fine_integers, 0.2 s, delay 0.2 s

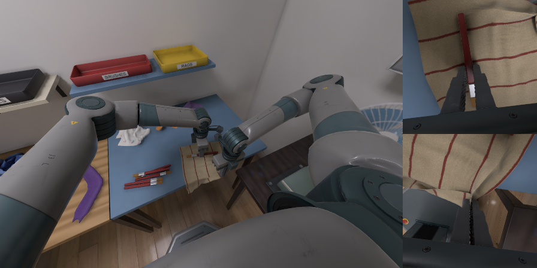R 348 -237 23, 0 6 -100, 4 -100 -6, 3. L 496 -184 20, 0 0 -100, -97 23 0, 13. Base. Head -23 49. Camera 127 -33 649, 60 -25 -76, -38 -92 0
34758,-23684,2283,-30786,-645,-12,285,49645,-18447,2020,-19517,24612,-34,1347,0,0,0,-3948,8578

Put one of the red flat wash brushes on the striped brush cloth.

34808,-23633,2309,-30786,-651,-14,3985,49605,-18499,2054,-19526,24619,7,886,1,3,1,-3948,8578
